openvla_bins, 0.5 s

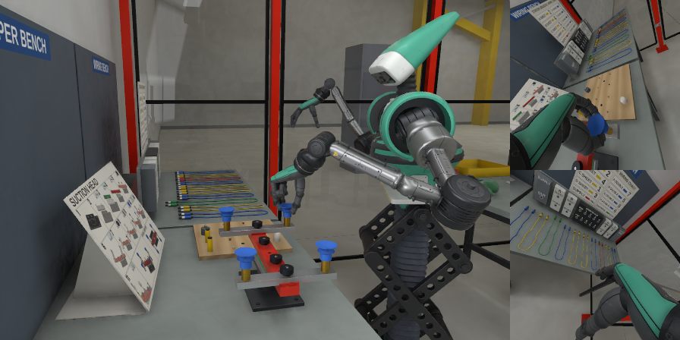R 239 -212 1810, -1 98 21, -98 -4 17, 96, tips 15 -12 123, 21 106 124, 4 106 125, -13 107 122, -28 104 102. L 90 103 1054, -7 97 22, 67 21 -71, 27, tips 16 -26 124, 24 -69 125, 6 -67 125, -10 -43 56, -22 -42 51. Base. Camera 463, 1 -98 -20

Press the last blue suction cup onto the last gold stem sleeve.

128 128 128 128 128 128 255 128 128 128 128 128 128 128 128 128 128 128 128 128 128 128 129 128 128 128 128 128 111 127 150 132 129 113 130 128 115 130 128 128 129 128 129 129 128 128 128
